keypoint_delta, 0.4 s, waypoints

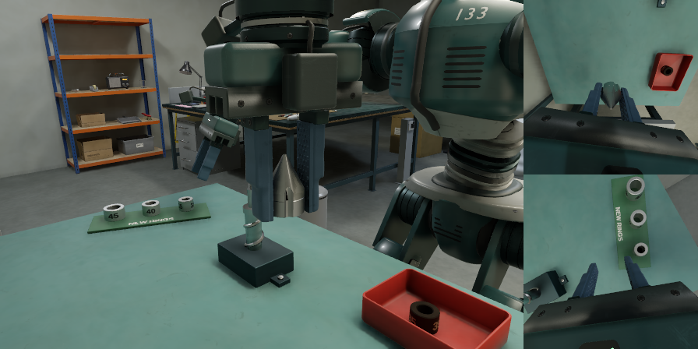R -137 216 771, -42 89 -16, -37 -1 93, 48. L 16 108 290, 0 100 -1, 90 1 44, 31. Base. Camera 333, -1 28 96, 100 3 0

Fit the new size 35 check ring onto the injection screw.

R457541553475494511496495517 L500499500473500487527501513 B500500500
